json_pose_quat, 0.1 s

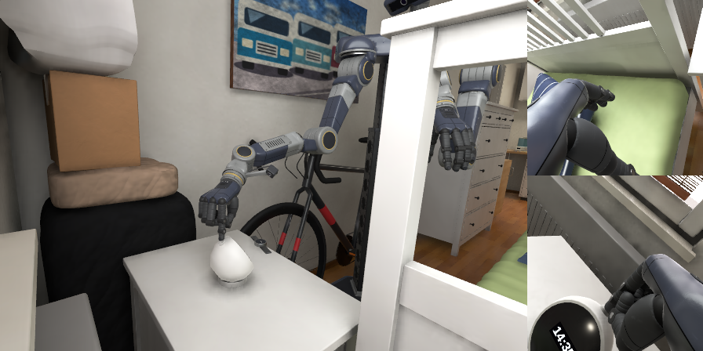R 574 -574 781, 34 0 -94, 91 -26 33, 0, tips 21 45 81, 17 47 124, 6 44 75, -10 40 67, -22 39 60. L 425 -51 962, 0 0 -100, -100 0 0, 96, tips 15 12 123, 21 -106 124, 4 -106 125, -13 -107 122, -28 -104 102. Camera 1162 -414 1043, -98 -11 -19, -12 99 4
{"right": {"position": [0.574, -0.574, 0.781], "rotation": [0.104, 0.781, 0.600, 0.138], "gripper": 0.000, "thumb": [0.021, 0.045, 0.081], "index": [0.017, 0.047, 0.124], "middle": [0.006, 0.044, 0.075], "ring": [-0.010, 0.040, 0.067], "little": [-0.022, 0.039, 0.060]}, "left": {"position": [0.425, -0.051, 0.962], "rotation": [0.000, 0.707, -0.707, -0.001], "gripper": 0.096, "thumb": [0.015, 0.012, 0.123], "index": [0.021, -0.106, 0.124], "middle": [0.004, -0.106, 0.125], "ring": [-0.013, -0.107, 0.122], "little": [-0.028, -0.104, 0.102]}}

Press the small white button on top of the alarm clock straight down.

{"right": {"position": [0.574, -0.574, 0.772], "thumb": [0.022, 0.045, 0.081], "index": [0.017, 0.047, 0.125], "middle": [0.007, 0.043, 0.075]}}
